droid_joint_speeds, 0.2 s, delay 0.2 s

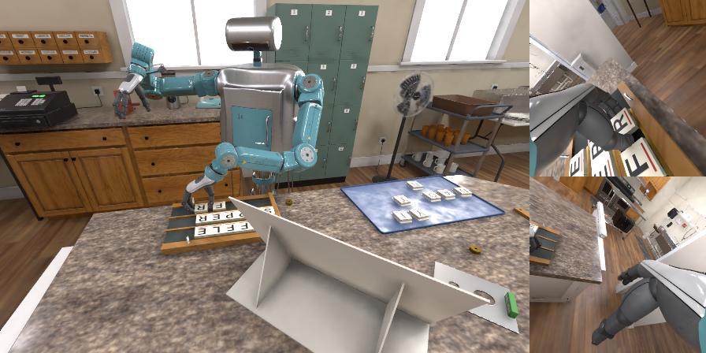R joints 68 73 -30 125 76 -97 42, 421 -342 314, 0 0 -100, 100 0 0, 96, tips 15 -12 123, 21 106 124, 4 106 125. L joints 48 11 -47 84 44 -70 -9, 519 0 36, 0 0 -100, -57 82 0, 46, tips 15 -16 124, 21 -76 125, 4 -77 125. Torso joints 369. Base. Camera 1064 506 542, -80 -37 -48, -42 91 -1

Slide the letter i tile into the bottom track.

[0.00, 0.00, 0.00, 0.00, 0.00, 0.00, 0.00, 0.00, 0.000, 0.000, 0.000, 0.000, 0.000, 0.000, 0.000, 0.000, 0.000, 0.00, 0.00, 0.00, 0.00, 0.00, 0.00, 0.00, 0.49, 0.000, 0.000, 0.000, 0.000, 0.000, 0.000, 0.000, 0.000, 0.000, 0.000, 0.000, 0.000, 0.00]
